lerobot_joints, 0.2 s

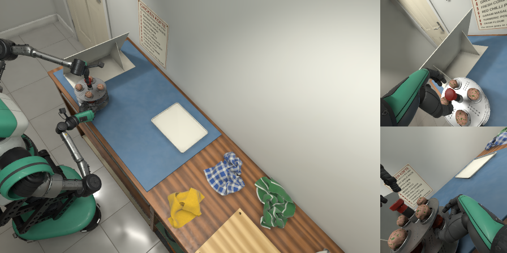R joints 47 20 -71 123 -29 -80 147, 491 91 104, 64 73 -24, 75 -66 0, 30, tips 15 16 124, 15 77 126, 6 44 74, -10 40 66, -21 39 59. L joints 146 22 -121 90 99 -104 120, 532 153 245, 2 3 -100, -37 -93 -4, 56, tips 15 -12 124, 24 -82 126, 6 -83 125, -10 -40 66, -21 -39 60. Torso joints 207. Base. Camera 226 -820 1354, 42 31 -85, 74 -65 13
{"right_j1.pos": 46.7, "right_j2.pos": 20.0, "right_j3.pos": -70.7, "right_j4.pos": 122.7, "right_j5.pos": -29.1, "right_j6.pos": -79.7, "right_j7.pos": 147.5, "right_grip.pos": 31, "right_thumb_x.pos": 15.0, "right_thumb_y.pos": 16.0, "right_thumb_z.pos": 124.4, "right_index_x.pos": 15.1, "right_index_y.pos": 77.4, "right_index_z.pos": 125.6, "right_middle_x.pos": 6.4, "right_middle_y.pos": 44.1, "right_middle_z.pos": 73.8, "right_ring_x.pos": -10.2, "right_ring_y.pos": 40.3, "right_ring_z.pos": 65.7, "right_little_x.pos": -21.1, "right_little_y.pos": 39.1, "right_little_z.pos": 59.3, "left_j1.pos": 146.3, "left_j2.pos": 21.8, "left_j3.pos": -120.6, "left_j4.pos": 89.8, "left_j5.pos": 99.1, "left_j6.pos": -103.6, "left_j7.pos": 119.7, "left_grip.pos": 58, "left_thumb_x.pos": 14.8, "left_thumb_y.pos": -11.6, "left_thumb_z.pos": 124.4, "left_index_x.pos": 23.6, "left_index_y.pos": -82.4, "left_index_z.pos": 125.7, "left_middle_x.pos": 6.2, "left_middle_y.pos": -82.5, "left_middle_z.pos": 125.0, "left_ring_x.pos": -9.7, "left_ring_y.pos": -40.1, "left_ring_z.pos": 65.8, "left_little_x.pos": -21.0, "left_little_y.pos": -38.8, "left_little_z.pos": 60.0, "t1.pos": 206.5, "forward.pos": 0.0, "left.pos": 0.0, "turn_left.pos": 0.0}

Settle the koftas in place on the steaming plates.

{"right_j1.pos": 48.1, "right_j2.pos": 19.2, "right_j3.pos": -71.3, "right_j4.pos": 121.4, "right_j5.pos": -28.4, "right_j6.pos": -79.9, "right_j7.pos": 148.1, "right_grip.pos": 31, "right_thumb_x.pos": 15.1, "right_thumb_y.pos": 16.5, "right_thumb_z.pos": 124.4, "right_index_x.pos": 15.1, "right_index_y.pos": 77.5, "right_index_z.pos": 125.6, "right_middle_x.pos": 6.4, "right_middle_y.pos": 44.1, "right_middle_z.pos": 73.2, "right_ring_x.pos": -10.2, "right_ring_y.pos": 40.3, "right_ring_z.pos": 65.8, "right_little_x.pos": -21.4, "right_little_y.pos": 39.1, "right_little_z.pos": 58.7, "left_j1.pos": 146.5, "left_j2.pos": 21.8, "left_j3.pos": -120.5, "left_j4.pos": 89.8, "left_j5.pos": 99.1, "left_j6.pos": -103.8, "left_j7.pos": 119.6, "left_grip.pos": 58, "left_thumb_x.pos": 15.0, "left_thumb_y.pos": -11.9, "left_thumb_z.pos": 124.3, "left_index_x.pos": 23.6, "left_index_y.pos": -82.4, "left_index_z.pos": 125.7, "left_middle_x.pos": 6.1, "left_middle_y.pos": -82.8, "left_middle_z.pos": 125.0, "left_ring_x.pos": -9.8, "left_ring_y.pos": -40.3, "left_ring_z.pos": 65.9, "left_little_x.pos": -20.7, "left_little_y.pos": -38.6, "left_little_z.pos": 60.0, "t1.pos": 205.5, "forward.pos": 0.1, "left.pos": -0.1, "turn_left.pos": 0.0}
